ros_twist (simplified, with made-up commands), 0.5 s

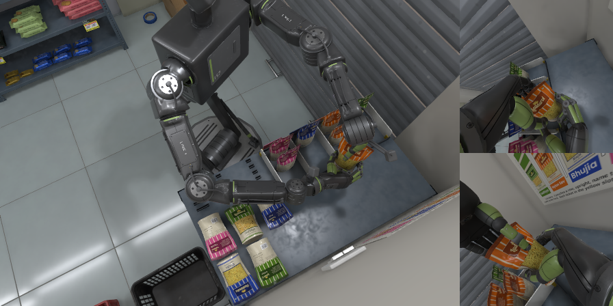R 599 2 165, -15 96 -24, 99 16 -1, 61, tips 15 10 124, 24 86 125, 6 84 125, -10 40 65, -22 39 59. L 598 13 214, -1 -19 -98, -11 -98 19, 61, tips 14 -9 124, 21 -85 125, 4 -85 125, -13 -86 121, -27 -88 110. Base. Camera 565 -520 1170, -27 28 -92, 79 61 -4

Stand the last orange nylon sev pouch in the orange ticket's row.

right_twist: {linear: {x: 0.000, y: 0.000, z: 0.000}, angular: {x: 0.00, y: 0.00, z: 0.00}}
right_gripper: {position: 0.059}
right_thumb: {thumb_x: 0.000, thumb_y: 0.000, thumb_z: 0.000}
right_index: {index_x: 0.000, index_y: 0.000, index_z: 0.000}
right_middle: {middle_x: 0.000, middle_y: 0.000, middle_z: 0.000}
right_ring: {ring_x: 0.000, ring_y: 0.000, ring_z: 0.000}
right_little: {little_x: 0.000, little_y: 0.000, little_z: 0.000}
left_twist: {linear: {x: -0.001, y: 0.002, z: 0.001}, angular: {x: 0.00, y: 0.00, z: 0.00}}
left_gripper: {position: 0.043}
left_thumb: {thumb_x: 0.005, thumb_y: -0.030, thumb_z: 0.001}
left_index: {index_x: 0.001, index_y: 0.014, index_z: 0.002}
left_middle: {middle_x: 0.000, middle_y: 0.014, middle_z: 0.002}
left_ring: {ring_x: 0.000, ring_y: 0.000, ring_z: 0.000}
left_little: {little_x: 0.000, little_y: 0.000, little_z: 0.000}
cmd_vel: {linear: {x: 0.000, y: 0.000}, angular: {z: 0.000}}
